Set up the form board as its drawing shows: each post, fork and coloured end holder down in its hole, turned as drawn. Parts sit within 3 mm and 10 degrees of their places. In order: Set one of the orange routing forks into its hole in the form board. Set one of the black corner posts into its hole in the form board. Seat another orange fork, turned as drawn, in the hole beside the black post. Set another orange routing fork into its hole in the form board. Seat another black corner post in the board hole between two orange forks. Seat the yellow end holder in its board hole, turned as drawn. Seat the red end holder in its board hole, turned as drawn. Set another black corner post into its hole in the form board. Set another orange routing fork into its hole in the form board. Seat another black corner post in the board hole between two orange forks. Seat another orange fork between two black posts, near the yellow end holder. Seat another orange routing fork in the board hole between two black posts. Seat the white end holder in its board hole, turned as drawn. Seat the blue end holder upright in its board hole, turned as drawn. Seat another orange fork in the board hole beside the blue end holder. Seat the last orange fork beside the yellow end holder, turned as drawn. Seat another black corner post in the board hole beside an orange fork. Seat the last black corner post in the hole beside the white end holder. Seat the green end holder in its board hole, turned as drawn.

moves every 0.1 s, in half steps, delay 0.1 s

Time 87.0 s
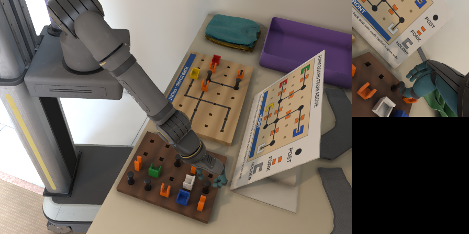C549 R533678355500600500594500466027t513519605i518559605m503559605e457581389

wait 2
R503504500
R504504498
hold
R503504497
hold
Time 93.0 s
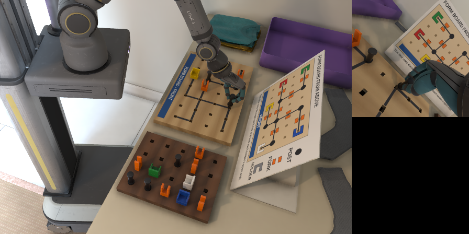C549 R560682436501600501595499467007t513529604i517550605m503547605e490572450

R500516497
R500514497
R500516497
R500516497t499505499i500496499m500499500
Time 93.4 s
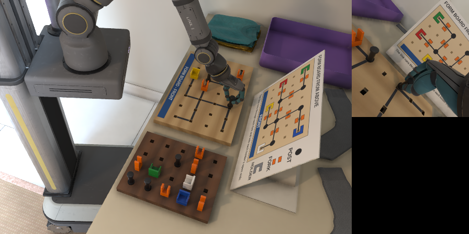C549 R560684436503600502595498470007t513529604i517550605m503547605e491572445

R500518497
R500516497
hold
R500508497
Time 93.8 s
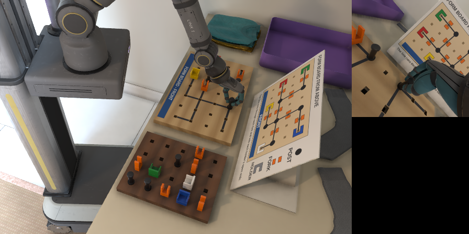C549 R561686436503600502595498470007t511529604i518549605m503548605e492574445

hold
hold
Rt501504499i500497499
Rt500501500i500499500m500499500
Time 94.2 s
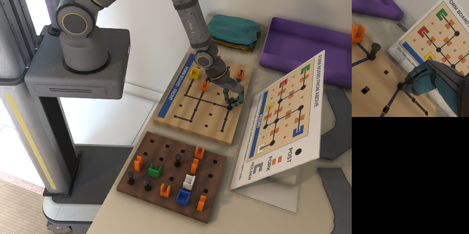C549 R561687436503600502595498470007t511529605i518549605m503548605e492574445

Rt500499500i500501500m500501500
Rt500499500i500502500m500502500
Rt500498500i500502500m500503500
Rt500497500i500503500m500503500
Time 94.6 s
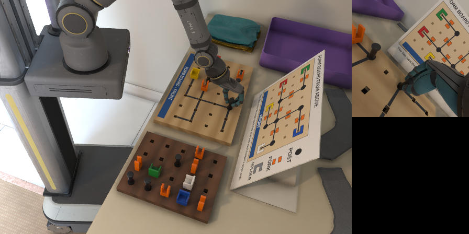C549 R561687436503600502595498470009t512528605i518551605m503549605e492574445

Rt500494500i500506500m500507500
Rt501492500i500507500m500509500
Rt501494500
hold
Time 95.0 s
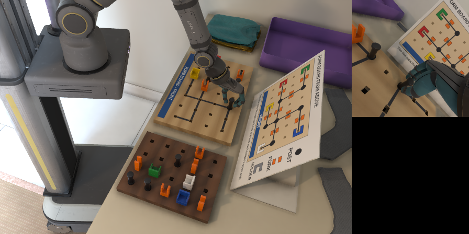C549 R561687436503600502595498470022t512522605i518557605m503556605e492574445

hold
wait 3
R498476496
R495452490t500498500i500502500m501502500
R482434464t500496500i500504500m501504500
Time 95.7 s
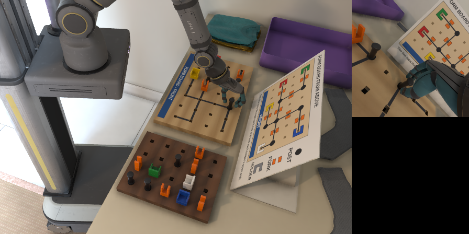C549 R561686436503600502595498470027t512520605i518559605m503559605e492574445

R463438433499502501500
R448458403m500502500
R439480389500502503500
R434496379500502503500
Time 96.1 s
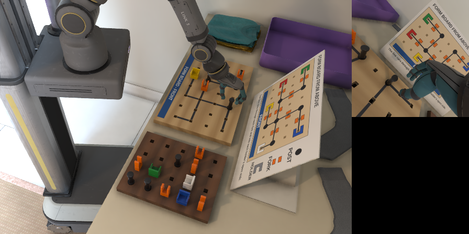C549 R556676428503600502595498469034t512516605i518563605m504563605e484566440

R433502378500502503500
R433502378497502503500
R433504378
R436508381499504501500
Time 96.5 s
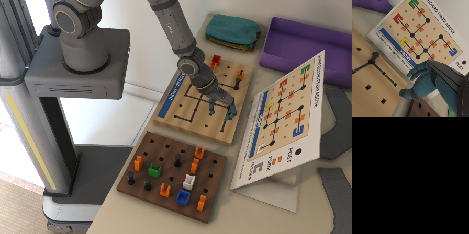C549 R545675409502600501595499468034t512516605i518563605m504563605e477564424

R438512385500504503500
R447514404
R459514424500502503500
R472516447499502501500
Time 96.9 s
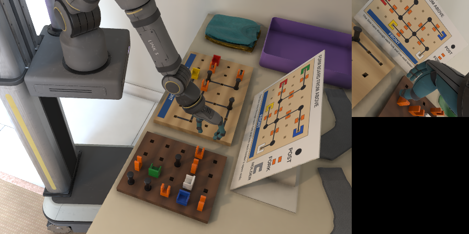C549 R535676391501600501594500466034t512516605i518563605m504563605e468565411

R483516465
R491514481
hold
hold
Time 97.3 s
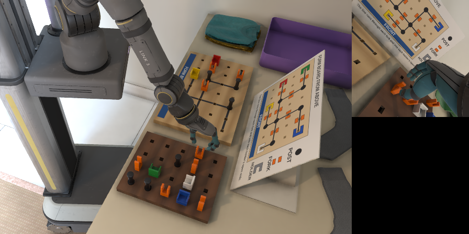C549 R531678384500600500594500466034t512516605i518563605m504563605e466567406

hold
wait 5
R501512496
R500524497
R500532497
